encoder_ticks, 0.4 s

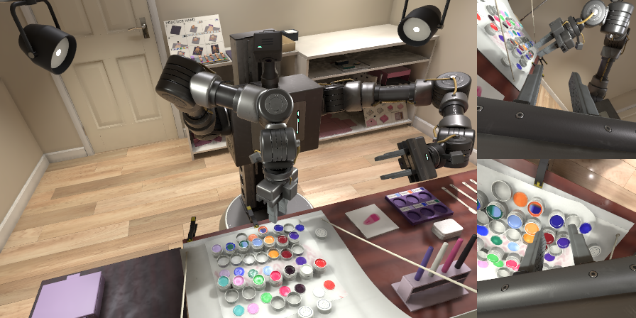R joints 136 14 -125 95 -65 43 132, 530 -160 79, 0 0 -100, -56 83 0, 33. L joints 109 50 -119 102 24 42 147, 542 125 157, -3 -100 0, -71 2 71, 38. Torso joints 402. Base. Camera 1029 -355 623, -81 17 -57, 26 96 -8
3600,2210,623,3125,1307,2535,3549,33,3287,2621,690,3203,2326,2523,3717,38,402,0,0,2048

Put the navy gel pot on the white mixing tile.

3575,2220,628,3145,1317,2503,3562,33,3287,2621,690,3203,2326,2523,3717,38,402,0,0,2048
